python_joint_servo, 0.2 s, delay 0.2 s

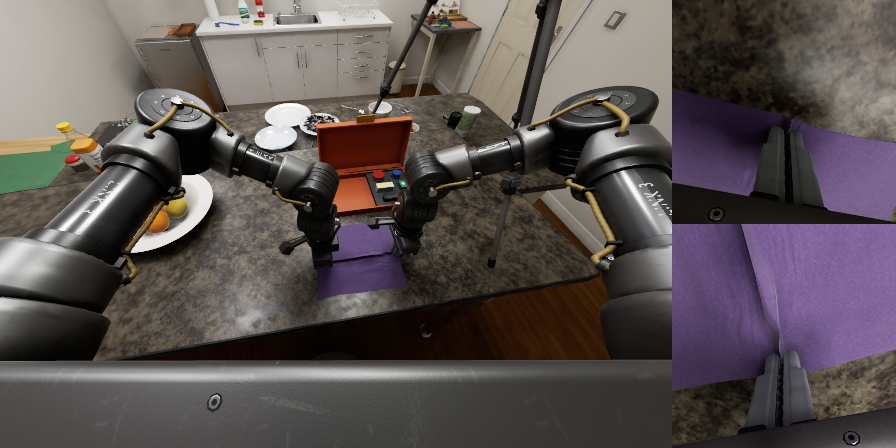R joints 94 23 -120 112 -62 -7 -102, 448 -179 13, 0 0 -100, 99 14 0, 2. L joints 91 2 -115 107 -66 -6 111, 414 38 13, 0 0 -100, 99 15 0, 2. Torso joints 926. Base. Head 0 54. Camera 122 0 602, 59 0 -81, 0 -100 0
right.servo_j([1.635, 0.403, -2.089, 1.962, -1.088, -0.129, -1.774])
right.gripper.move(0.002)
left.servo_j([1.594, 0.040, -2.007, 1.865, -1.148, -0.101, 1.945])
left.gripper.move(0.002)
torso.move(0.926)
base.move(0.000, 0.000, 0.000)
head.move(-0.002, 0.944)

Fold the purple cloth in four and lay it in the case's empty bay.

right.servo_j([1.645, 0.408, -2.085, 1.975, -1.095, -0.123, -1.767])
right.gripper.move(0.005)
left.servo_j([1.603, 0.044, -2.000, 1.876, -1.154, -0.096, 1.951])
left.gripper.move(0.005)
